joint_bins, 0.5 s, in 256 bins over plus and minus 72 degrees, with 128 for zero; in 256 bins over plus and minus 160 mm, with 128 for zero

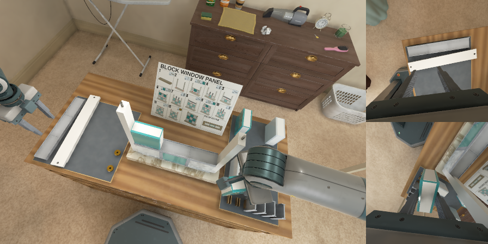R joints 113 52 -102 140 -84 97 -27, 427 -286 293, 11 -24 -96, 92 39 1, 50. L joints 118 84 -121 119 -89 86 -55, 441 503 210, 0 0 -100, 100 2 0, 67. Torso joints 796. Base. Camera 256 -59 878, 49 5 -87, 27 -96 10

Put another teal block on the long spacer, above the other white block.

129 96 131 111 144 124 168 78 128 128 128 128 128 128 128 134 127 128 128 128
